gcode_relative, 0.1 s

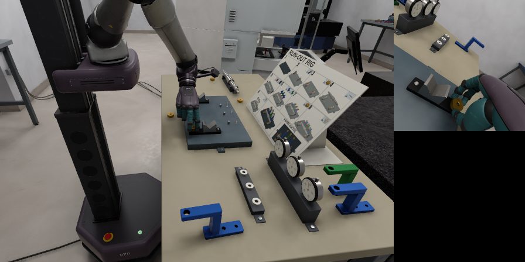R 321 -238 910, -1 -15 -99, -10 -98 15, 15, tips 15 37 121, 28 68 126, 4 68 125, -9 41 58, -20 34 61. Base. Camera 198 -904 1331, 17 82 -55, 98 -18 4

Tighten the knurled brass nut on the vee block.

G91 G1 X1.4 Y-0.4 Z-0.2 A-0.4 B-0.1 C-3.2 S0.0
M100 (middle) 0.4 1.0 0.1
